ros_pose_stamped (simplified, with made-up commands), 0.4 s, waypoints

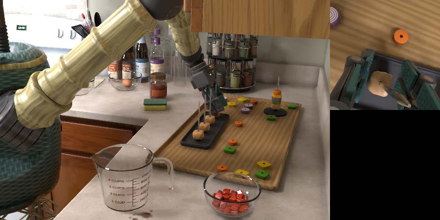R 765 -103 983, 37 -34 -87, -68 -74 1, 43. Base. Camera 76 -1314 1490, 34 87 -36, 93 -37 0
pose: {position: {x: 0.7647, y: -0.1028, z: 0.9831}, orientation: {x: 0.900, y: -0.349, z: 0.240, w: 0.097}}
gripper: {position: 0.0426}
base: {forward: 0.0000, left: 0.0000, turn_left: 0.000}

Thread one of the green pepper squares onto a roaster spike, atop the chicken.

pose: {position: {x: 0.7607, y: -0.1171, z: 1.1163}, orientation: {x: 0.899, y: -0.353, z: 0.240, w: 0.097}}
base: {forward: 0.0002, left: 0.0000, turn_left: 0.000}
